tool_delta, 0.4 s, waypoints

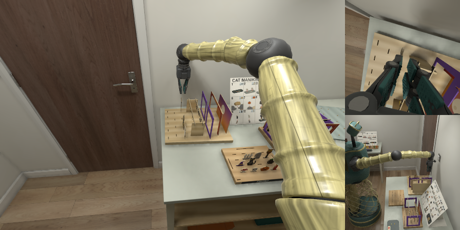R 65 476 876, 0 100 -1, 100 0 6, 13. Base. Camera 672, 0 61 79, 100 0 0

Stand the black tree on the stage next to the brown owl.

R513494528500501502500 B500500500
